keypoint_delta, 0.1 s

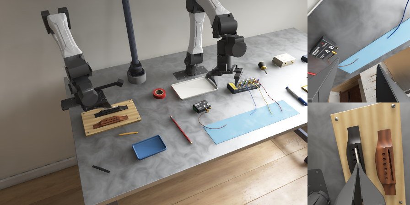R -195 648 671, 20 97 16, 40 7 -91, 2. L 315 576 726, 12 93 -36, 88 -27 -39, 75. Camera 699, 0 68 73, 100 0 0

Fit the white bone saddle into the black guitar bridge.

R500502501500502494496501502
